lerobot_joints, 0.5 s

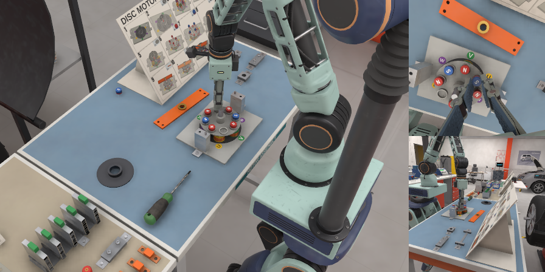R joints -9 22 -33 128 22 35 -75, 379 -123 77, 0 0 -100, 58 -82 0, 18. Torso joints 389. Base. Camera -149 731 1039, 37 -55 -75, -82 -57 1
{"j1.pos": -9.3, "j2.pos": 22.3, "j3.pos": -32.6, "j4.pos": 127.9, "j5.pos": 21.5, "j6.pos": 34.9, "j7.pos": -74.6, "grip.pos": 13, "t1.pos": 388.7, "forward.pos": 0.0, "left.pos": 0.0, "turn_left.pos": 0.0}

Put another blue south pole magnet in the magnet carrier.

{"j1.pos": -8.4, "j2.pos": 23.4, "j3.pos": -31.7, "j4.pos": 128.2, "j5.pos": 22.7, "j6.pos": 33.6, "j7.pos": -75.6, "grip.pos": 8, "t1.pos": 388.8, "forward.pos": -0.1, "left.pos": -0.2, "turn_left.pos": 0.0}
